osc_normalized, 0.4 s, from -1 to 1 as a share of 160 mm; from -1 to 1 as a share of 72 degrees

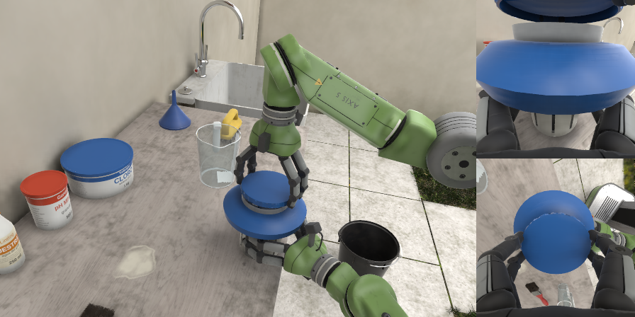R 558 193 172, 0 0 -100, -91 -41 0, 97, tips 19 -55 147, 18 58 148, -18 60 147, -18 -59 147. L 551 196 67, 98 17 -6, 17 -98 0, 86, tips 18 51 146, 18 -50 146, -18 -50 147, -18 51 146. Camera 99 567 608, 71 -45 -54, -51 -86 6

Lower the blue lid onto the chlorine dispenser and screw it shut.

[-0.010, -0.009, 0.006, 0.000, 0.000, 0.000, -0.30, 0.000, 0.000, 0.000, 0.000, 0.000, -0.006, 0.000, 0.000, 0.000, 0.000, 0.000, 0.000, 0.000, 0.000, 0.000, 0.000, 0.000, 0.000, -0.12, 0.000, 0.000, 0.000, 0.000, 0.000, 0.000, 0.000, 0.000, 0.000, 0.000, 0.000, 0.000]
